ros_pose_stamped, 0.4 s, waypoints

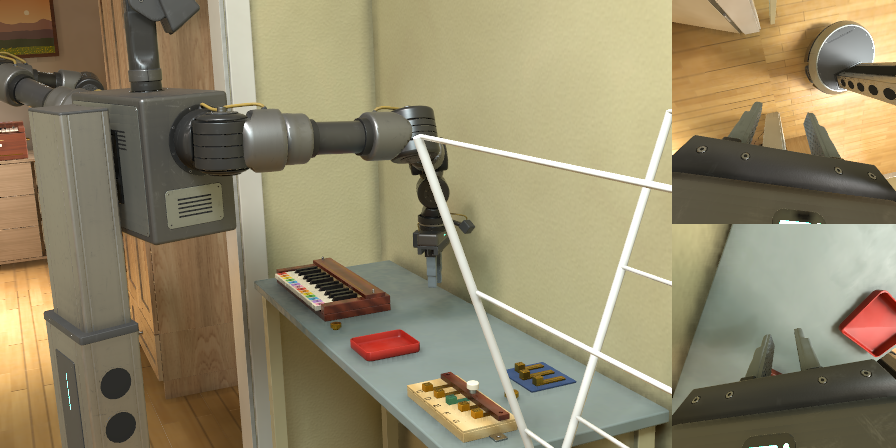R 616 -204 107, 0 0 -100, -84 -54 0, 30. L 161 552 276, 5 -14 -99, -62 -78 8, 59. Base. Camera -664 -1612 677, 57 79 -22, 80 -59 -5
right_pose: {position: {x: 0.6158, y: -0.2045, z: 0.1067}, orientation: {x: -0.878, y: 0.479, z: 0.000, w: 0.000}}
right_gripper: {position: 0.0299}
left_pose: {position: {x: 0.1605, y: 0.5522, z: 0.2758}, orientation: {x: 0.942, y: -0.327, z: 0.045, w: 0.056}}
left_gripper: {position: 0.0594}
base: {forward: 0.0000, left: 0.0000, turn_left: 0.000}

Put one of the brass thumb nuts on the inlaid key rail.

right_pose: {position: {x: 0.6161, y: -0.2047, z: 0.1065}, orientation: {x: -0.878, y: 0.479, z: 0.001, w: 0.001}}
left_pose: {position: {x: 0.2665, y: 0.4831, z: 0.1652}, orientation: {x: 0.904, y: -0.404, z: 0.068, w: 0.125}}
